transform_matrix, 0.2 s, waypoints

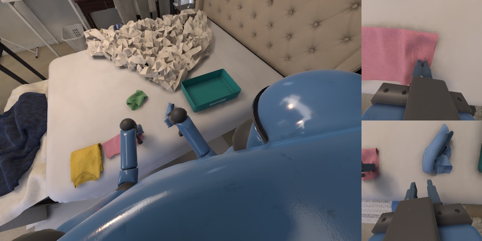R 437 -136 121, 40 7 -91, 17 -98 0, 29. L 503 91 19, 18 0 -98, -4 -100 -1, 5. Base. Camera 88 -30 809, 42 -21 -88, -45 -89 0
right matrix: 0.900 0.175 0.399 0.437 0.159 -0.985 0.071 -0.136 0.405 -0.001 -0.914 0.121; gripper: 0.029
left matrix: 0.983 -0.045 0.178 0.503 -0.045 -0.999 -0.001 0.091 0.178 -0.007 -0.984 0.019; gripper: 0.005
base: 0.000 0.000 0.000

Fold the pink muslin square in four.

left matrix: 0.977 -0.050 0.208 0.502 -0.044 -0.999 -0.031 0.094 0.209 0.021 -0.978 0.032; gripper: 0.006
